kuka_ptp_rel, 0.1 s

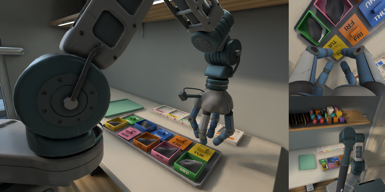R joints 48 -34 25 103 1 51 -17, 553 -218 849, 0 -1 -100, 100 5 0, 36, tips 0 -27 157, 28 0 159, 0 28 159, -28 0 159. Torso joints 527. Base. Camera 94 -367 1102, 69 66 -28, 70 -71 5

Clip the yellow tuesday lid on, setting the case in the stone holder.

PTP_REL {A1 0.14, A2 -0.09, A3 0.54, A4 0.90, A5 -0.46, A6 -1.25, A7 0.31}
GRIP(37.5)
